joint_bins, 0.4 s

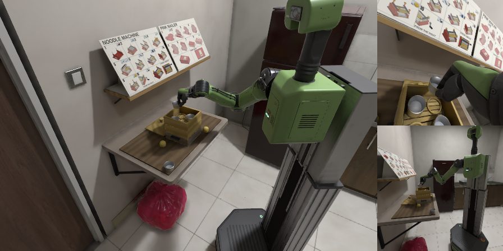R joints 9 45 127 -104 70, 477 -419 236, 28 -17 -94, 45 -85 29, 0, tips 15 40 123, 17 52 125, 7 45 62, -10 43 56. Torso joints 735. Base. Camera 447 653 828, -1 -82 -57, -100 2 -1

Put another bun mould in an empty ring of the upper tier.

124 123 109 121 141 1 127 118 133 126 137 134 128 128 128 128 128 128 128 128 128 128
